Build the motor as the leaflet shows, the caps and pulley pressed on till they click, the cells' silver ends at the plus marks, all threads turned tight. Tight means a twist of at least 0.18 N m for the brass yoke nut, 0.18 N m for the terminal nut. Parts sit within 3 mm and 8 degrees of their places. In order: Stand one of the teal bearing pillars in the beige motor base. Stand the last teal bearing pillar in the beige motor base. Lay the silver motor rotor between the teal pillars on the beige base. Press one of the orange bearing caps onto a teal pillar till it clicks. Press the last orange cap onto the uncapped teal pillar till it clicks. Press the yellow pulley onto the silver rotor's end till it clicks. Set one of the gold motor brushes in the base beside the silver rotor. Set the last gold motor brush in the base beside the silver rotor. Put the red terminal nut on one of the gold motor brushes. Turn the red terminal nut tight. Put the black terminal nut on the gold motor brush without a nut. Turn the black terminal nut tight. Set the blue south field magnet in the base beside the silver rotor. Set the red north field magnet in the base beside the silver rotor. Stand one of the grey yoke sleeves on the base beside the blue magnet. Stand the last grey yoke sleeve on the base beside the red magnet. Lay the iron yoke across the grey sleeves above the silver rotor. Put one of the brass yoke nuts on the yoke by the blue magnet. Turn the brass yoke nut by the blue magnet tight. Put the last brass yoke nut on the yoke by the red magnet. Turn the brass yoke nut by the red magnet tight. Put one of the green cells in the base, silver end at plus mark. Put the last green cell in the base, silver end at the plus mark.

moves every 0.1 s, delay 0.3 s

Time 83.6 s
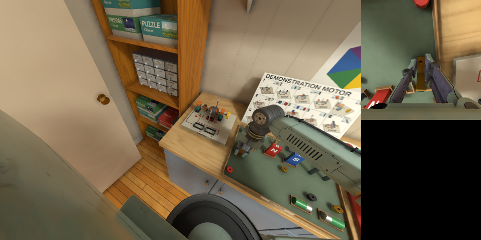C546 R572633321500600500428500569017e594563234

R497484506500499500500
R489472517500498500500
R480462529500497500500
R473457540500496500500e494477546
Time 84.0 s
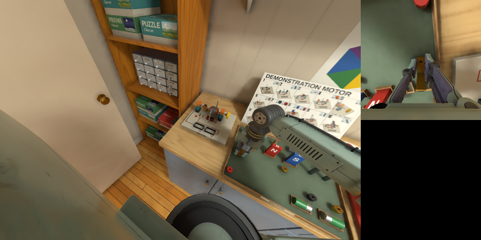C546 R571630322500600500427500569017e594562235

R469457547500496500500e489474554
R466457551500496500500e485477558
R466461550501496500500e481482557
R466473549501495500500e479488554
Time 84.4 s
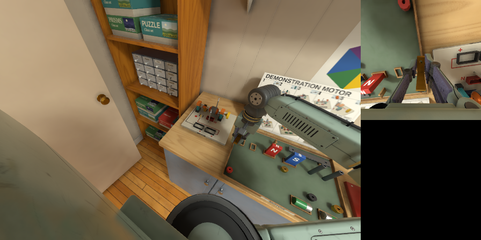C546 R563615336500600500424500565017e591553254

R466485550501495500500e477494553
R466495551501495499500e474499553
R467501549501496499500e472504551
R470507546501496500500e472507545
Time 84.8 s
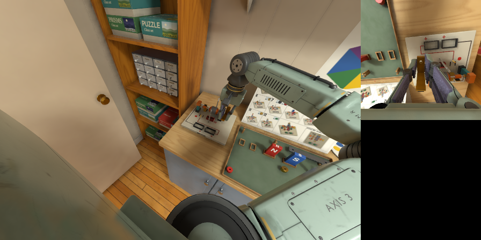C546 R546600361499600500420500559017e582547279

R474515539501496500500e475510537
R484526526e486515523
R492536514501499500500e496519513
R498541505e503519505
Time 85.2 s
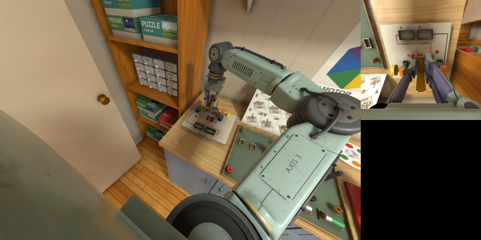C546 R534601379500600499416500555017e570550299

R500538501e505517501
R501526500
R501514499
hold
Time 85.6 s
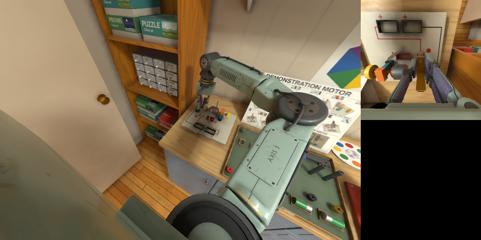C546 R531618385500600500415500553017e570557303

hold
R500500500
hold
hold
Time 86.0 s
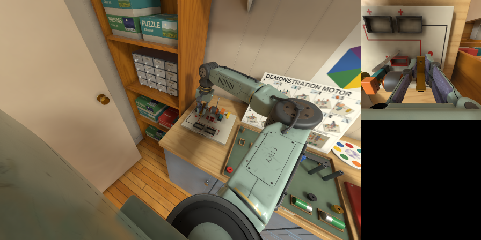C546 R531622385500600500415500553017e570559303

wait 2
R501500500
R501501500
R501503500
R500504500
R500504500
R500505500
R500505500
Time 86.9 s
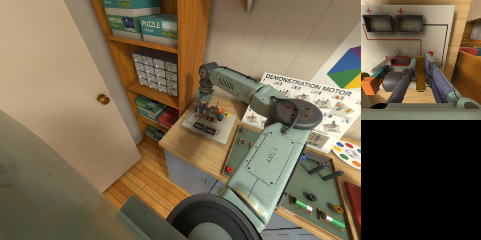C546 R531623385500600500415500553017e571560303

R500505500
R500504500
R500504500
R500505500
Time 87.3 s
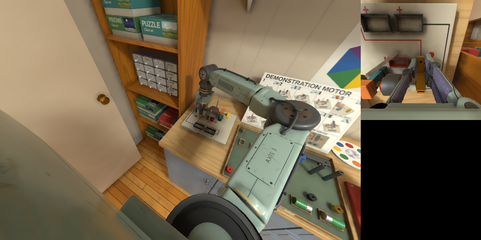C546 R531625385500600500415500553017e571561303

R500505500
R500505500
R500504500
R500505500
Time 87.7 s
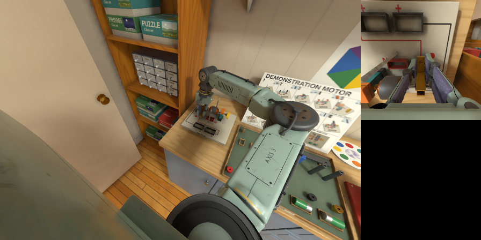C546 R531627385500600500415500553017e571562304

R500505500
R500503500
R500502500
hold
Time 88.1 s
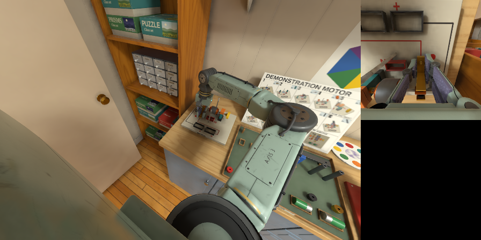C546 R531630385500600500415500553017e571564304

hold
R500500500
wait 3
R500500500500500500510
R500500500500500500507
hold
hold
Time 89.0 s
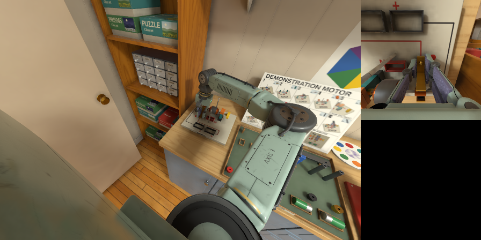C546 R531630385500600500415500553019e571564304

hold
hold
R500493500
R500484500
R500470500
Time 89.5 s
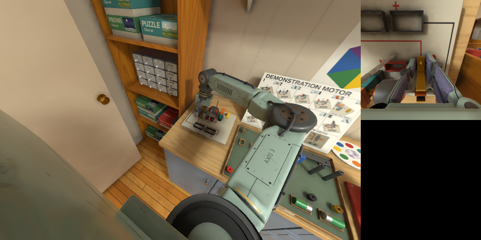C546 R531630385500600500415500553024e571564304

R500459500e496479498
R500453500e495476497
R500455497500499500500e496479496
R504465486500494500500e504483488
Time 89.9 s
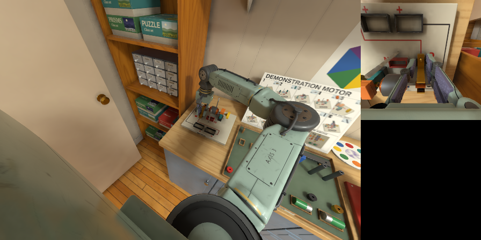C546 R531620385500600500415500553024e570558303

R508475473500488500505e514487478
R512487456500481500500e525493465
R515496444499476500510e532499454
R517500438499473500500e532504449
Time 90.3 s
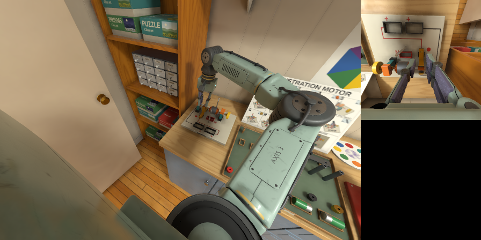C546 R533602379500600501411499546024e572550297

R517501436499472500506e530508446
R518501435499472500500e526510444
R518502436499472500500e522514444
R517506437499473500500e518519443
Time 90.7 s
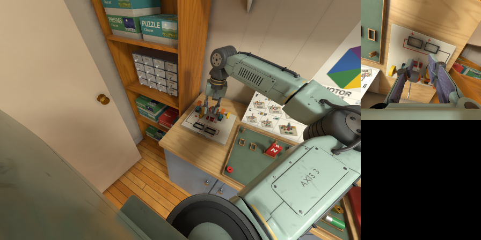C546 R538600356500600501401500514035e585551275

R517512436498472500500e514518438
R517524436498472501500e508516431
R517537438498473501500e503523430
R514543449499478500500
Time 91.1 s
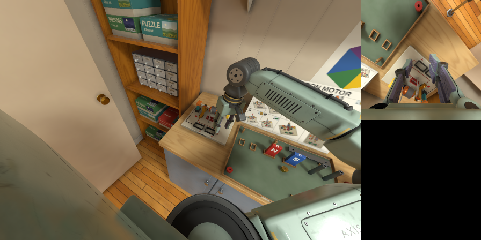C546 R545602329500600502404501473040e593558249

R510541463499484500500
R504529480499491500500
R501517492499496500500
R500507498
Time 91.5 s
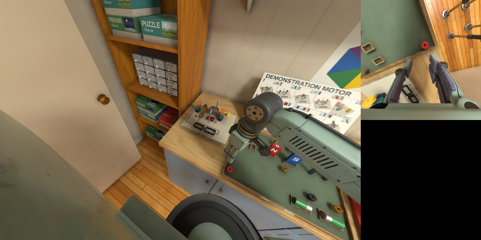C546 R552617305500600501419500441040e593570223

R500503500
hold
hold
hold
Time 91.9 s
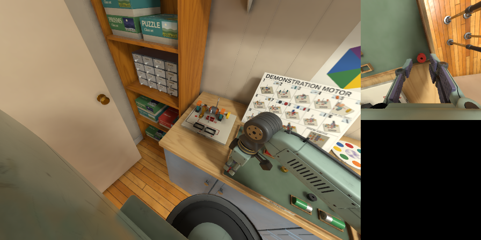C546 R552624301500600500423500436040e593574221

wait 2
R500502500
R500505500
R499510499
R499513499
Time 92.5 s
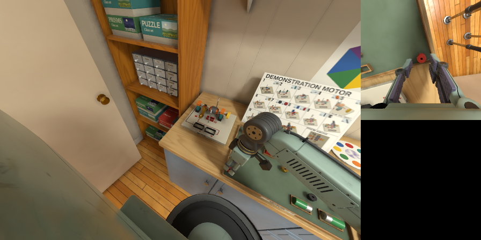C546 R552625301500600500423500436040e593574221

R499513499
R500509499e500503497
R500505499e500500497
Re500500499
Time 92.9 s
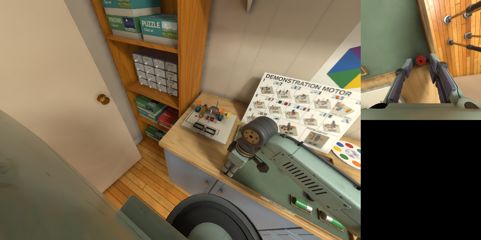C546 R552630301500600500423500436040e593577220

hold
R500499501500500500473
hold
R500500500
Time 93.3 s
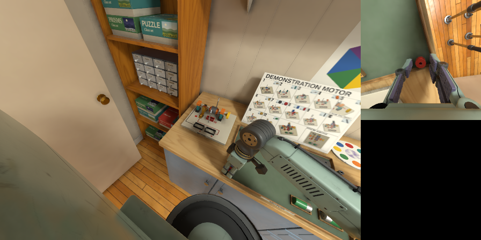C546 R552631300500600500423500436040e593577220

hold
hold
hold
hold
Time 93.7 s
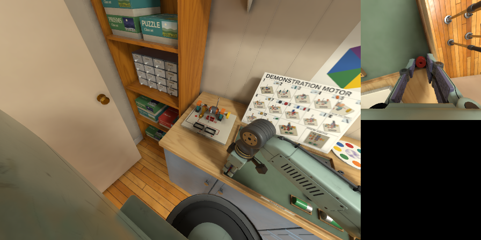C546 R552631301500600500423500436024e593577220

hold
hold
hold
R500492501500499500500
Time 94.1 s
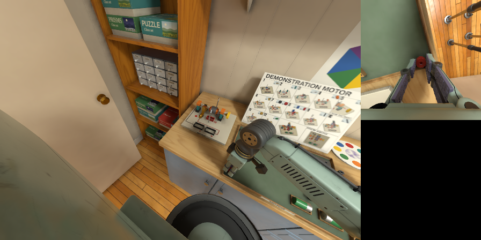C546 R552631301500600500423500436023e593577220

R499482505500496500500
R495470518500487500500
R491459533500475500500e506478545
R487455548500464500500e503465558
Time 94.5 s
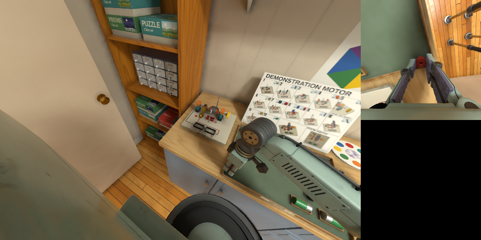C546 R552627301500600500425500434023e593575221

R484454559500455500500e497462569
R482463562500453500500e491471570
R482474563501452500500e486476564
R483486564501452500500e483487562
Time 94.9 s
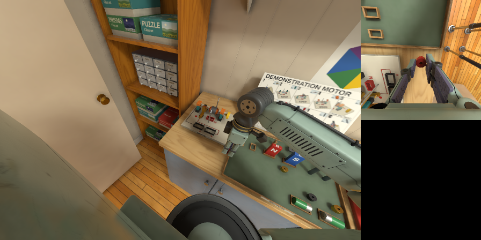C546 R547608321500600499467499406023e594562246

R483495565501451500500e481502563
R483501565501451500500e478510561
R483502564501451500500e473509558
R483502562501453500500e470508552
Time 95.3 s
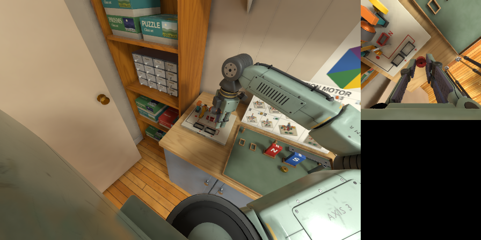C546 R540600349500600499537499407023e587556275

R484505560502454500500e468508548
R488516547502464500500e475512535
R493527532502476499500e484514522
R497536516501488499500e494518511
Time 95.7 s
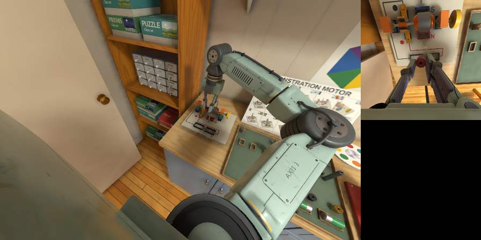C546 R533601375499600498589500454023e575560299

R500540505501496500500e502520503
R501531500501499500500
R501517500
R500507500
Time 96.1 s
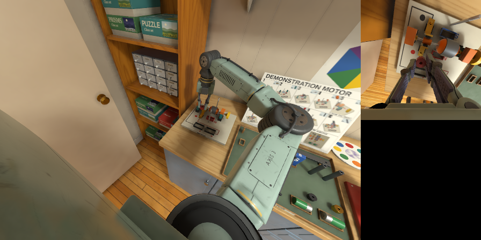C546 R530615384500600499597500476023e571567305

hold
hold
hold
hold
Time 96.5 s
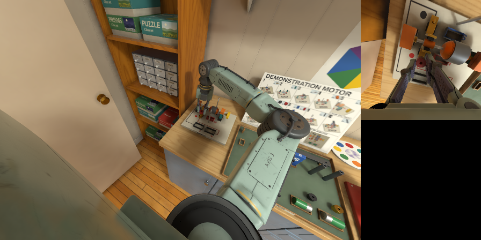C546 R531619384500600500597500476023e571569304

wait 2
R500501500
R500502500
R500503500
R500503500
R500504499
R500505499
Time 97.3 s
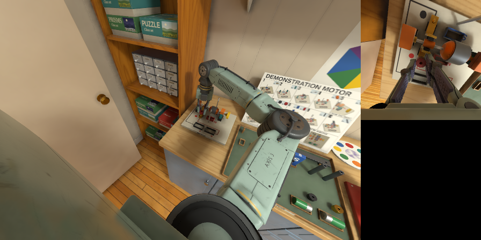C546 R531620384500600500597500476023e572570304

R500505500
R500504500
R500505500
R500505500
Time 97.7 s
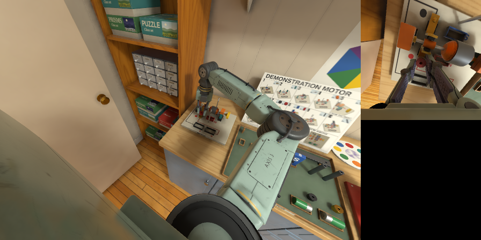C546 R531622384500600500597500476023e572571304

hold
R501501500
R500500500
hold
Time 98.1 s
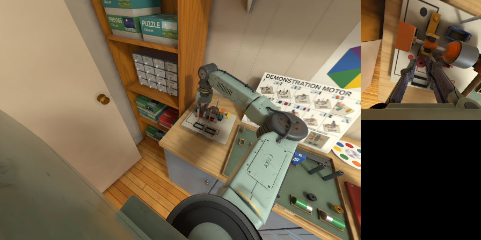C546 R530624384500600500597500476023e572572304

hold
R501500500
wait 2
R501500500500523500500
R501500500500546500500e500499500
R501500500500555500500
R501500500500555500500e500498500
R501500500500541500500
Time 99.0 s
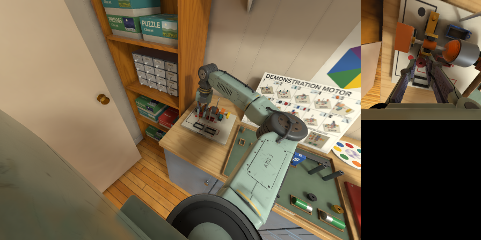C546 R531624384500600500589500455023e572572304

R501500500500526500500
R501500500500521500500e501496498
R501500500500519500500
R501500500500519500500
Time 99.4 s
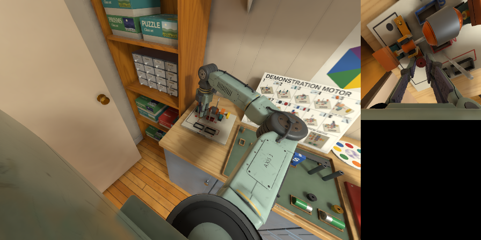C546 R531624384500600500537500407023e572572304

R501500500500517500510
R501503500500510500507
R500505500500500500500
R499504500500478500500
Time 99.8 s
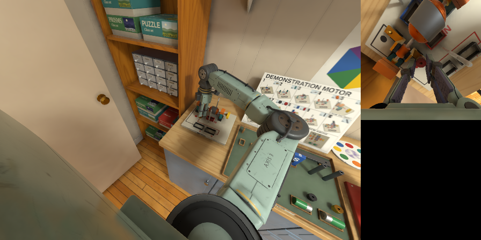C546 R531624384500600499511499401023e572571304

R499501500500456500500e500501500
R500500500500446500500
R500500500500445500500e500501500
R500501500500444500500
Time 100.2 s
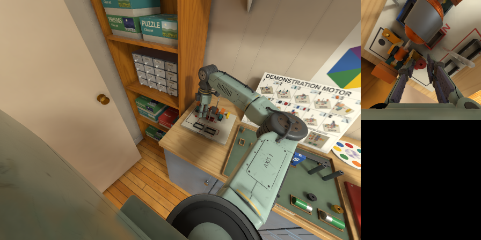C546 R531625384500600499531499405030e572572304

R500500500500452500487e500500500
R500500500500491500500
R500499500500532500500
R500500500500552500500e501497498
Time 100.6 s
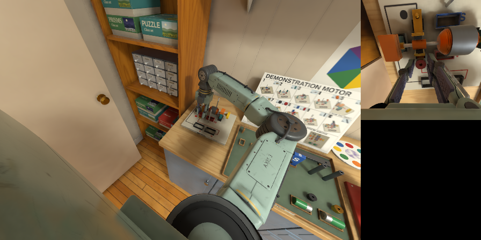C546 R531625384500600500593499464030e572573304

R501500500500557500500
R501500500500556500500e500497500
R501500500500550500507
R501500499500525500500
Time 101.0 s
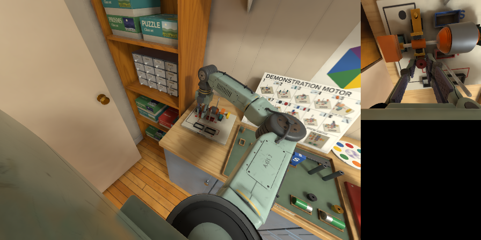C546 R530625384500600500563500422024e572572304

R501500499500497500500
R500500500500484500500
R499500500500482500500
R499500500500481500500e499498501
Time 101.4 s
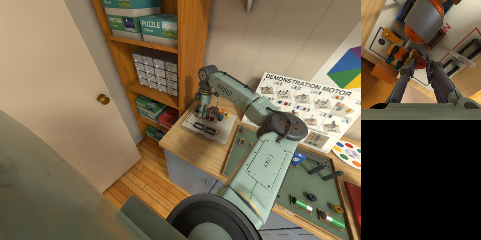C546 R531625384500600500516500401030e572572304

R500500500500478500500
R500500500500466500500
R500500500500453500500e500500500
R500500500500446500500
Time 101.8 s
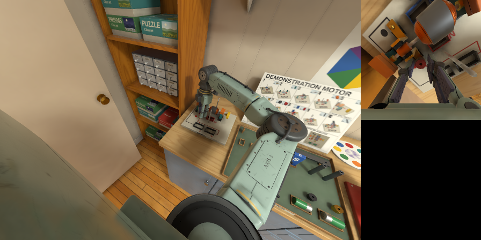C546 R531625384500600500547500412031e572572304

R500499500500453500487
R500500500500491500500e500499500
R500500501500533500500
R501500500500552500500e500497500
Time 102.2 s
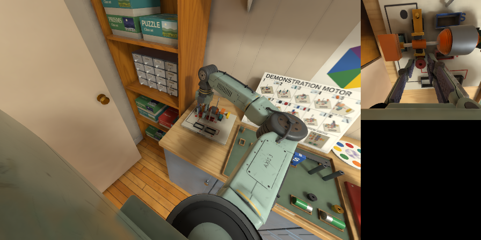C546 R531625384500600499591500458031e572573305

R501500500500555500500
R501500500500555499492e501497498
R501500500500549499510
R501500500500511500507
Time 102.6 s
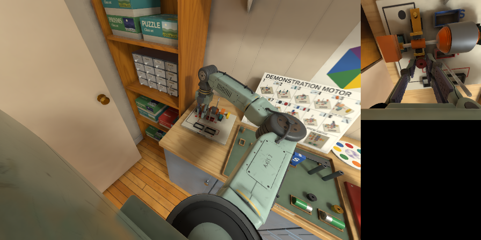C546 R530625384500600499563500422023e572573304

R500500500500468500500e500501500
R500500500500448500500
R500499500500444500500e500501500
R500500500500445500500
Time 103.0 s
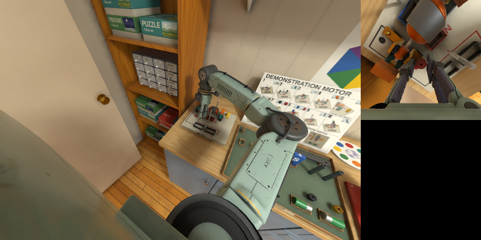C546 R531625384500600500531500405030e572573304

R500500500500452500487e500500500
R500500500500492500500
R500500500500532500500e501497498
R500500500500552500500
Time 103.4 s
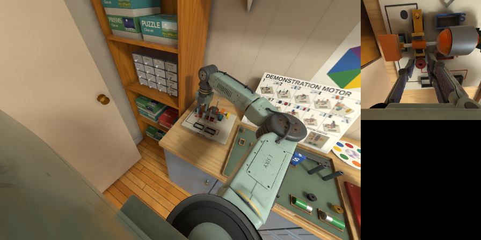C546 R531625384500600500590500457029e572573304

R500500500500556500500e500498500
R501500500500555500491
R501500500500548500510e500497500
R501500500500509500507
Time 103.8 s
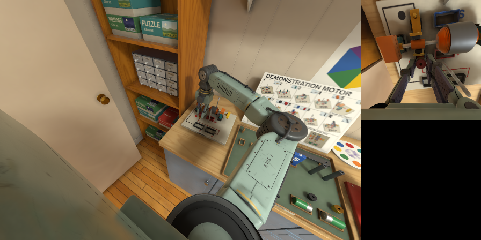C546 R531625384500600500563500422023e572572304

R500500500500468500500
R499500500500448500500e499499501
R500500500500444499500
R500499500500444499500
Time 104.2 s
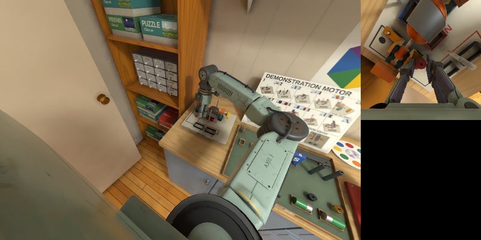C546 R531625384500600500530500405030e572573304

R500500500500452500487e501502499
R500501500500491500500
R500500500500533500500
R500500500500553500500e501498498
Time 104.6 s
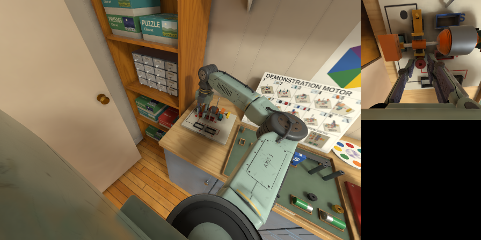C546 R531625384500600500590499457029e572573304

R500500500500555500500
R500500500500554500492e501497498
R500500500500549500510
R500500500500510500507
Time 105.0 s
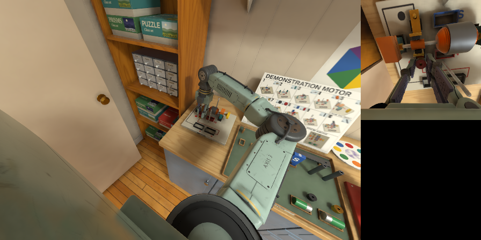C546 R531625384500600500563500422023e572573304

R500500500500468500500e500500500
R500500500500448500500
R500500500500445500500e500501500
R500500500500444500500
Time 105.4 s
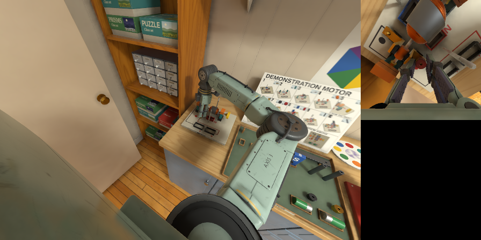C546 R531625384500600500531500405030e572572304

R500500500500452500487
R500500500500491500500e500499500
R500500500500533500500
R501499499500552500500e500497500
